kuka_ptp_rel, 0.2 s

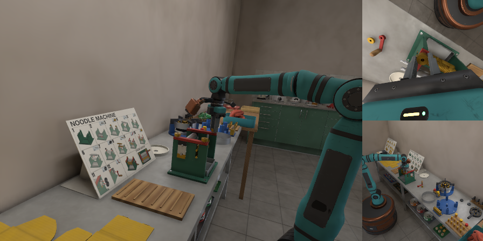R joints 33 -11 106 0 84 -72, 468 -267 199, 0 0 -100, -62 79 0, 27. Base. Camera 333 782 455, 28 -94 -21, -95 -30 8

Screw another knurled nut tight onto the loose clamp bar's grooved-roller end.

PTP_REL {A1 -0.03, A2 0.04, A3 -0.03, A4 -0.08, A5 0.08, A6 24.13}
GRIP(19.2)
